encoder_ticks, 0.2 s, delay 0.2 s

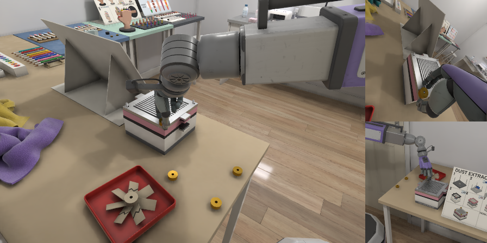R joints -20 78 98 -37 -67 78, 669 125 878, 0 0 -100, 69 -72 0, 35, tips 15 22 122, 24 73 123, 6 72 123, -9 31 79, -18 32 70. Torso joints 695. Base. Camera 391 517 1216, 40 -71 -58, -85 -52 5
1819,2941,98,1628,1287,2934,35,15,22,122,24,73,123,6,72,123,-9,31,79,-18,32,70,695,0,0,2048

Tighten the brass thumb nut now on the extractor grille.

1884,2928,56,1809,1534,2455,27,15,27,121,24,71,123,6,70,122,-9,31,77,-18,33,70,695,0,0,2048
